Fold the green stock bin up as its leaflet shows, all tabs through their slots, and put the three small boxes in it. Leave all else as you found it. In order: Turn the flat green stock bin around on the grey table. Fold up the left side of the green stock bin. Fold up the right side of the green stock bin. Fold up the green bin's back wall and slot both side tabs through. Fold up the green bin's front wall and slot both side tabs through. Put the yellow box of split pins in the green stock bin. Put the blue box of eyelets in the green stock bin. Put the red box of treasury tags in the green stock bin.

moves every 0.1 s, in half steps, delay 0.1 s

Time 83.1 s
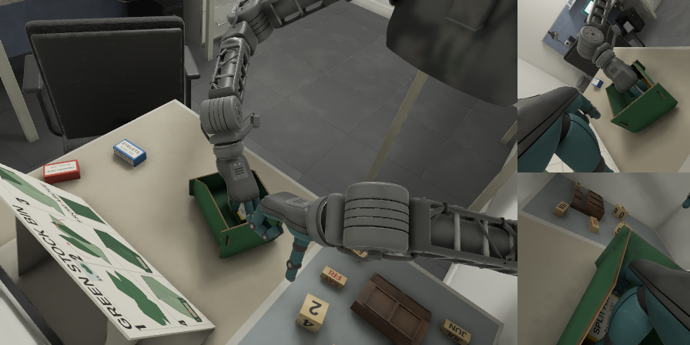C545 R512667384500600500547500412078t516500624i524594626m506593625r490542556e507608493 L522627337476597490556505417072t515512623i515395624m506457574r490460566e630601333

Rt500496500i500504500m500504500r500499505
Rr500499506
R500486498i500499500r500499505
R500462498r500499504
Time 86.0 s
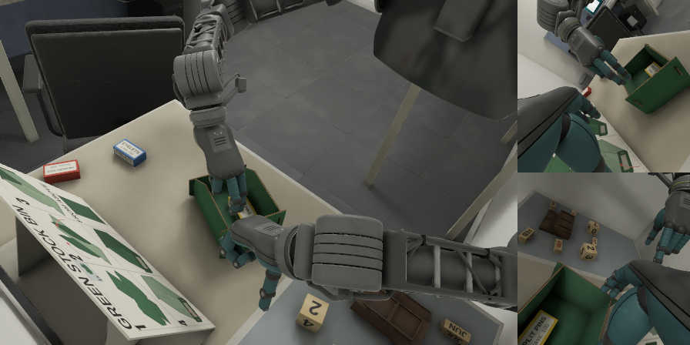C545 R502636372500600500547500412086t515496624i524597626m506597625r490540566e491599481 L512627325476597490556505417072t515512623i515395624m506457574r490460566e619601320

R473502521500494500500
R451504541500488500500i500501500
R432504556500486500500
R424504562500484500500t500499500m500501500
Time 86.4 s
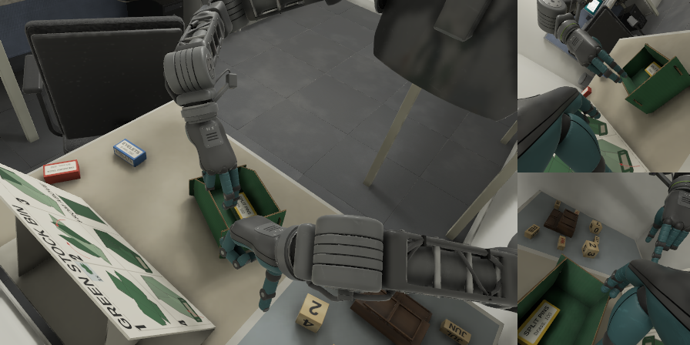C545 R494637378500600500552500414086t515496624i524597626m506597625r490540566e491596486 L511627324476597490556505417072t515512623i515395624m506457574r490460566e619601320

R422504564500482500500
R422504564500482498500i500501500
R422504564500482500500
R422506564500482500500t500499500m500501500
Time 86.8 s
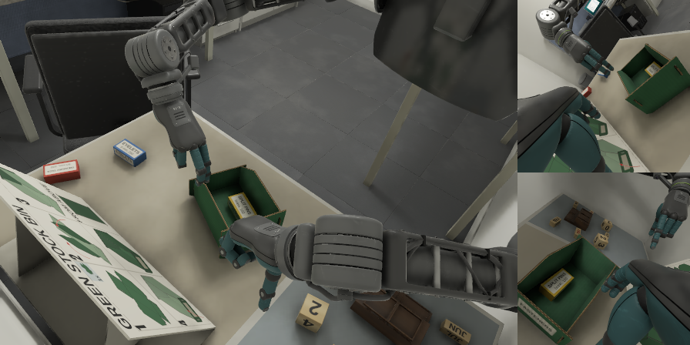C545 R478638391500600500562500422088t515495624i524599626m506598625r490540566e491593492 L511627324476597490556505417072t515512623i515395624m506457574r490460566e619601320

R422506564500484500500
R422504564500484500500i500501500m500501500
R422504564500482502500
R422504564502482500500t500499500m500501500
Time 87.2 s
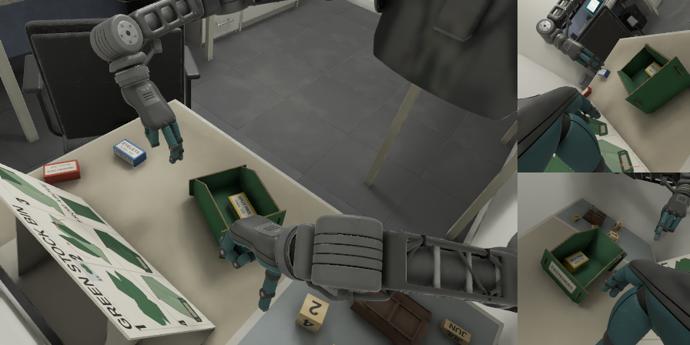C545 R461639405500600499572499430090t515494624i524600626m506599625r490540566e490591493 L511627325476597490556505417072t515512623i515395624m506457574r490460566e619601320

R422504564502482500500e488486482
R424504562500484500500m500501500
R433504554500486502500
R449504543500488502500
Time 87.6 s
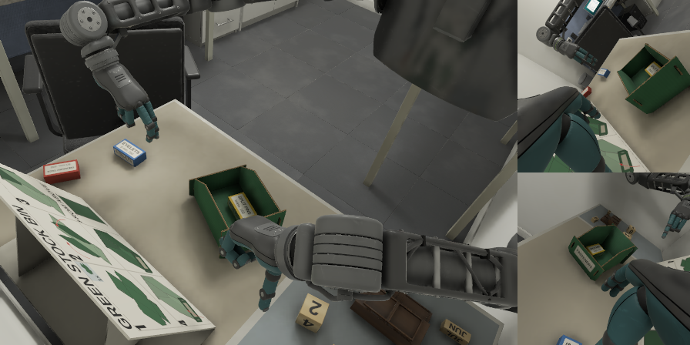C545 R444640419501600499580499440091t515493624i524600626m507600625r490540566e488589489 L511627325476597490556505417072t515512623i515395624m506457574r490460566e619601320

R471502525
R490502508502498500500
hold
hold
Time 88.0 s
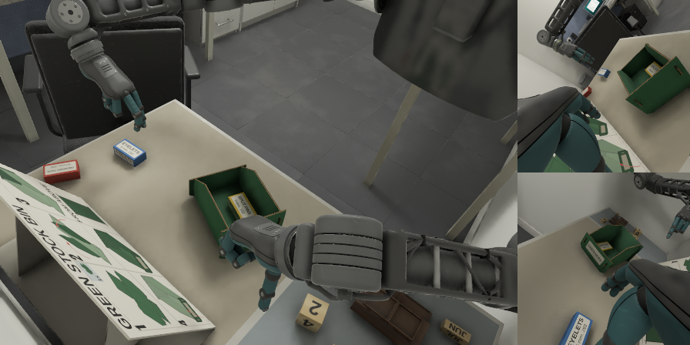C545 R439641423501600500582499443092t515493624i524600626m507600625r490540566e487588486 L511627325476597490556505417072t515512623i515395624m506457574r490460566e619601320

R502530500500498502500
R506560498
R510584496500498500500
R510588496500498500500
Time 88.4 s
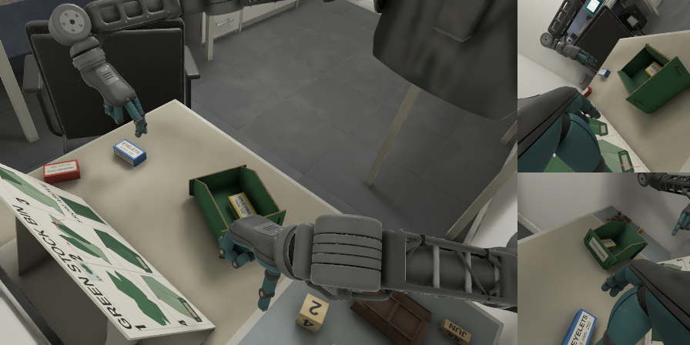C545 R440649423500600500583500444092t515493624i524600626m507600625r490540566e488592484 L511627325476597490556505417072t515512623i515395624m506457574r490460566e619601320

R506576498
R502556500
R500542500
R498534500
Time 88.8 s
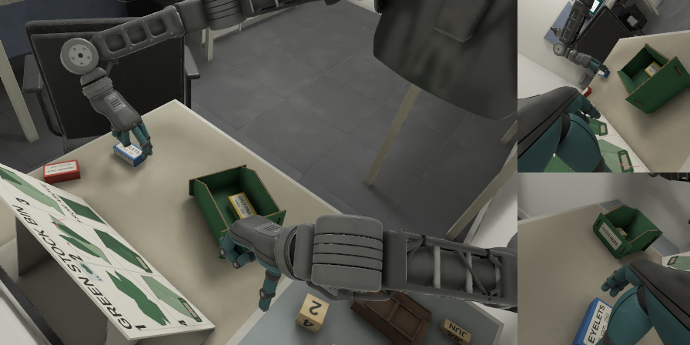C545 R441664423500600500584500445092t515493624i524600626m507600625r490540566e490596480 L511627325476597490556505417072t515512623i515395624m506457574r490460566e619601320

R500520500
hold
hold
Rt500506500i499496500m500495500
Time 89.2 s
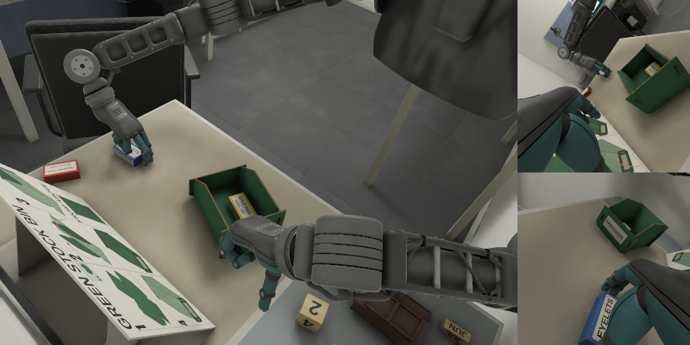C545 R441668423500600500584500445092t515493624i524600626m507600625r490540566e490597479 L511627325476597490556505417072t515512623i515395624m506457574r490460566e619601320

hold
Rt500505500i500496500m500495500
Rt500505500i500496500m500495500
Rt500506500m500495500
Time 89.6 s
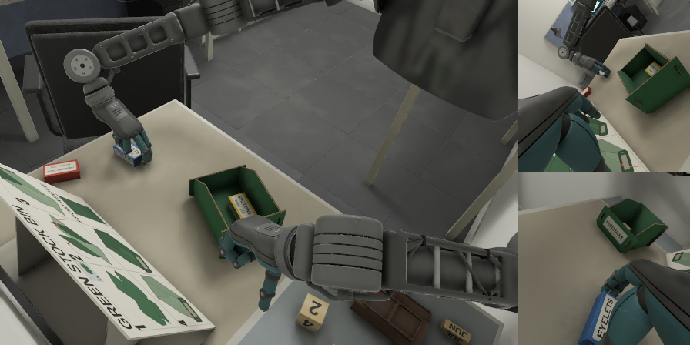C545 R441667423500600500584500445080t515500624i524595626m506595625r490540566e490597479 L511627325476597490556505417072t515512623i515395624m506457574r490460566e619601320

Rt500506500i500497500m500495500
Rt500505500i500497500m500495500
Rt500505500i500497500m500495500
Rt499500500i500497500m500501500
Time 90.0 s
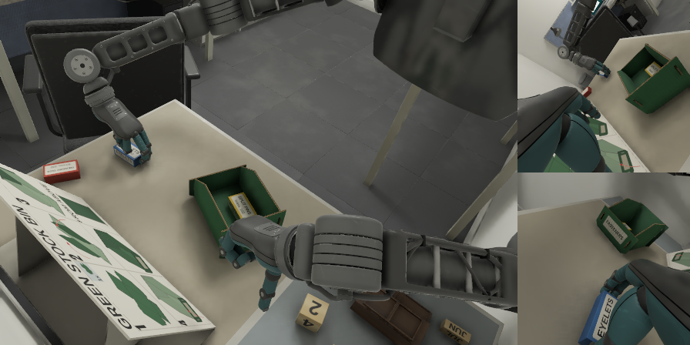C545 R441667423500600500584500445069t516505624i523590626m506589625r490540566e490597479 L511627325476597490556505417072t515512623i515395624m506457574r490460566e619601320

Ri500496500m500501500
Rt500503500i500501500m500498500
Rt501511500i500498500m500495499r500500499
Rt501517500i500495500m500492499r500500497
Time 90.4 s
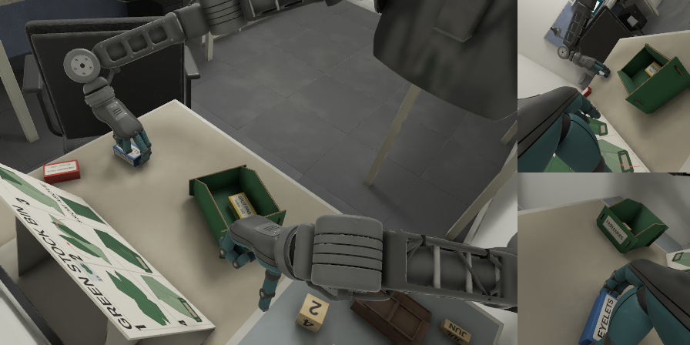C545 R441667423500600500584500445069t515506624i524590626m506589625r490540565e490597479 L511627325476597490556505417072t515512623i515395624m506457574r490460566e619601320

Rt501517499i499493500m500491499
Rt501517499i499492500m500490499r500500497
Rr500500497
hold
